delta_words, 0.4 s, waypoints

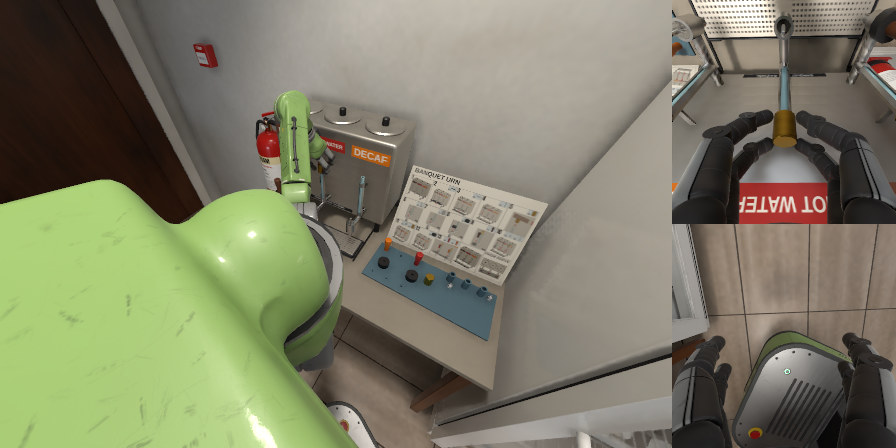R 288 1065 -180, 5 99 -14, -52 -9 -85, 126, tips 18 -74 147, 18 74 147, -18 74 147, -18 -74 147. L -51 455 730, 24 89 39, -84 -1 55, 24, tips 18 20 146, 18 -20 147, -18 -20 146, -18 20 146. Base. Head 58 46. Camera 1501, 0 72 70, 100 0 0

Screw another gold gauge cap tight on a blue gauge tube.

R right 0t500500500i500500500m500500500r500500500 L right 0 tipnear 12 ccw 47 tipright 20t500500500i500499500m500500500r500501500 B500500500
